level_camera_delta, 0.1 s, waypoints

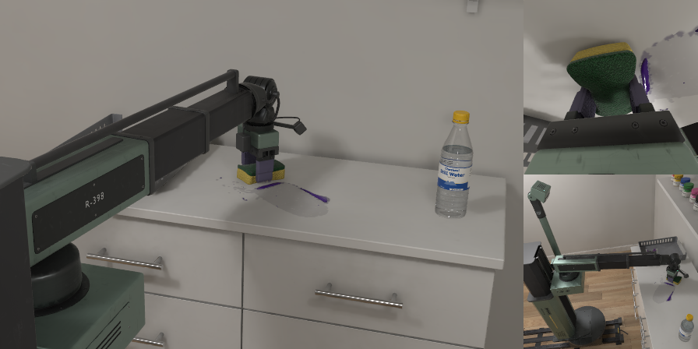R 5 628 1720, 0 100 0, 52 0 -86, 50. Base. Camera 646, 1 35 94, 100 -2 0

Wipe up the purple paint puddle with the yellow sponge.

R512500492500500499498 B500500500
